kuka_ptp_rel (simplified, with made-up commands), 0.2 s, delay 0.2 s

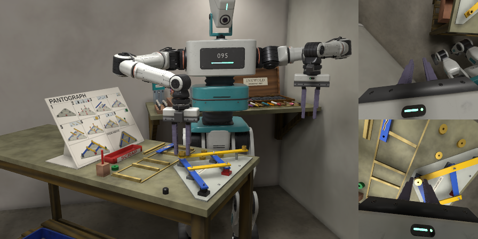R joints 88 40 -101 97 -93 78 -110, 476 -188 63, 0 1 -100, 23 97 1, 34. L joints 118 76 -113 125 -83 89 29, 351 328 168, 0 0 -100, -32 -95 0, 31. Torso joints 319. Base. Camera 1601 -176 435, -98 -2 -22, -1 100 -2

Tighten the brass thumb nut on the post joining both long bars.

R: GRIP(18.0)
